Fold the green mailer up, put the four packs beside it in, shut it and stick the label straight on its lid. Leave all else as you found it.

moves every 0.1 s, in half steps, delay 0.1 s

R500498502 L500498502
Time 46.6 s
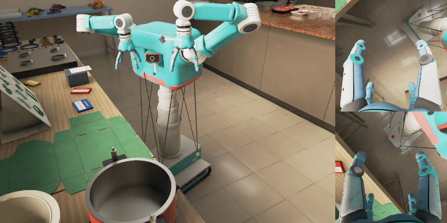C530 R444616582500600501567500425126t500427623i572500623m500572623r428500623e385571623 L513595513500600501432500574126t500573623i573500623m500427623r427500623e580555536

R502494502 L502494502
R502482500e500498498 L502482502e503502484
R502468500e502488496 L502468502e504498474
R502458502e502478498 L502458500e502488474
R500450502e504470500 L500450500e498484474
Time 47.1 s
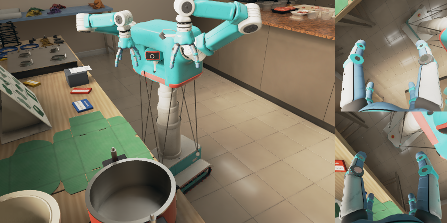C530 R444611582500600501567500426126t500427623i572500623m500572623r428500623e386569623 L513590513500600501433500574126t500573623i573500623m500427623r427500623e581555533

R500450502e504468500 L500450502e498484474
R500454500e502468500 L502452500e498482476
R502456500e502466500 L500456500e499478480
R500454502e502464502 L500454502e496480478
R500456502e502464502 L500456502498500500500e494486476
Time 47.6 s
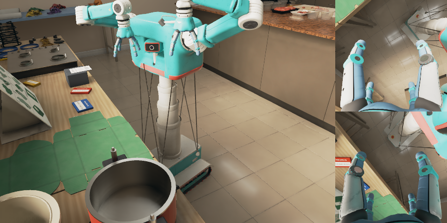C530 R444599582500600501567500425126t500427623i572500623m500572623r428500623e387560623 L513577513500600501433500574126t500573623i573500623m500427623r427500623e580549527

R502462500e502468500 L500462500e497486480
R502460500e502468500 L500460500e492496471
R500456502e502466500 L502456500e483500463
R500456500e502468500 L500456500e484488473
R500460500e502470500 L500462500e495474490
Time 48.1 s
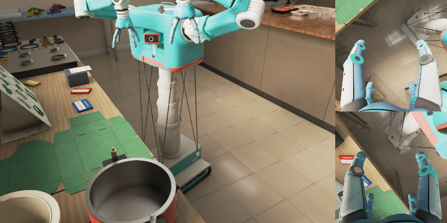C530 R444587582500600501567500426126t500427623i572500623m500572623r428500623e387551623 L513566513500600500433500574126t500573623i573500623m500427623r427500623e577547519

R502464502e500472500 L500462502e498468496
R500470502e500476498 L500468502e504466502
R500482500e498488498 L500482502e506474504
Re500500498 Le504490502
L502498500
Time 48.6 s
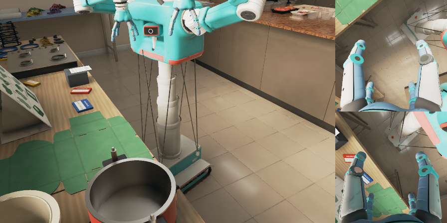C530 R443580582500600501567500426126t500427623i572500623m500572623r428500623e387544623 L513559513500600500433500574126t500573623i573500623m500427623r427500623e577539518

hold
hold
hold
R482508523500518500500e476484528
R459520545500536500500e454482552
R443528562498548500500e441500567
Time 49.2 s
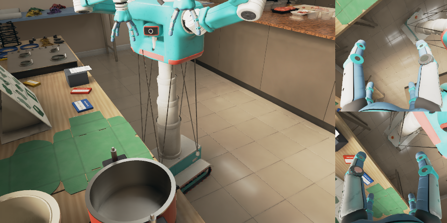C530 R442581583500600501563500422126t500427623i572500623m500572623r428500623e385543625 L513559512500600500433500574126t500573623i573500623m500427623r427500623e577539518

R439534569500554500500e437512575
R435536571500556500500e440518583
R435534571500556500500
R435536571500558500500
R435534571500558500500
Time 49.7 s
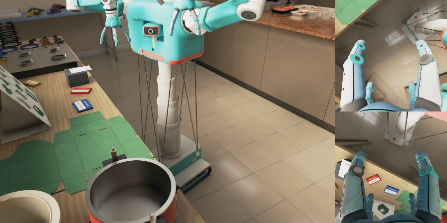C530 R425591602500600500518500402126t500427623i572500623m500572623r428500623e369546646 L513559512500600500433500574126t500573623i573500623m500427623r427500623e577539518

R439532567500554500500
R445530562500550500500
R458524549502538502500
R472514532500526502500
R487504515500512500500
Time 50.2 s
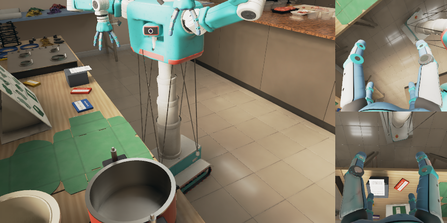C530 R410600619500600500470500405126t500427623i572500623m500572623r428500623e361550672 L513559513500600500433500574126t500573623i573500623m500427623r427500623e577539518

R496500504
hold
hold
hold
hold
R500494500
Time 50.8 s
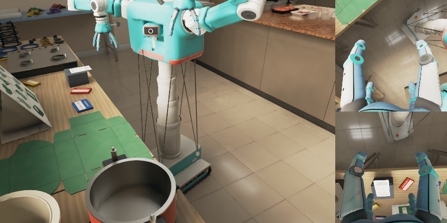C530 R408601621500600500465500406126t500427623i572500623m500572623r428500623e361550675 L513559513500600500433500574126t500573623i573500623m500427623r427500623e577539518

hold
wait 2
L500498502
L496500504502500502500
L491504509506500504500
L483508515511502507500
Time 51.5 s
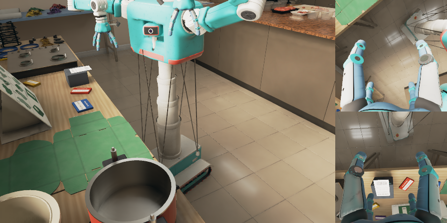C530 R408601621500600500465500406126t500427623i572500623m500572623r428500623e361550675 L512560513499600502433498574126t500573623i573500623m500427623r427500623e577539518

L474510522515502509500e498506494
L468512530519502513500e494504494
L463514539523502514500e496506494
L457516545529500516500e493508492
R502498502 L450512552533498518500e491508491
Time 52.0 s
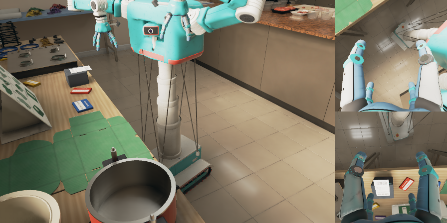C530 R408601621500600500465500406126t500427623i572500623m500572623r428500623e361550675 L504564521489598519435478573126t500573623i573500623m500427623r427500623e576541516

L446510560538498519500e491508491
L445504566544494519500e489508491
L443496570549490516500e489510489
L441488575555488516500e485512487
R500496500 L439482575559484514500e485512487
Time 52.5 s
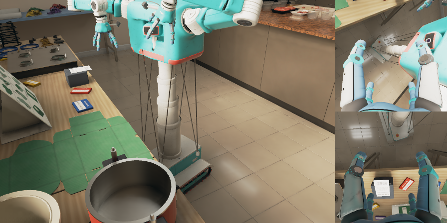C530 R408601621500600500465500406126t500427623i572500623m500572623r428500623e361550675 L486564542470575558437438548126t500573623i573500623m500427623r427500623e572544512

L439474569563478507500e485512487
L436466561566474503500e483510487
L434464551570470497500e481506487
L433464539571466491500e479506488
L430470525571462483500e479510486
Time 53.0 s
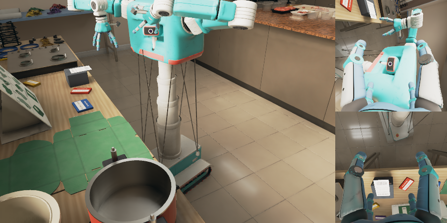C530 R408601621500600500465500406126t500427623i572500623m500572623r428500623e361550675 L469556557452534581433426492126t500573623i573500623m500427623r427500623e567546509

L429482511570458475500e477512486
L428498497570454467500e477508488
L427520485567452457500e475504488
L432540479563452451500e471504488
L440556474558450445500e473506488
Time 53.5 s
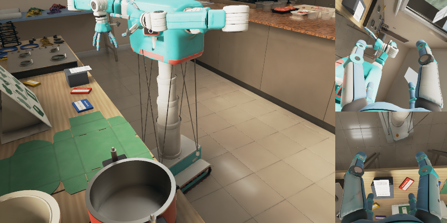C530 R408601621500600500465500406126t500427623i572500623m500572623r428500623e361550675 L449557556424505565436476427126t500573623i573500623m500427623r427500623e560549505

L448564472556450440500e471500488
L456564469554450440500e463494491
L464558471550450440500e463494491
L474554476546452440500e461494491
L487556483542454439500e459492491
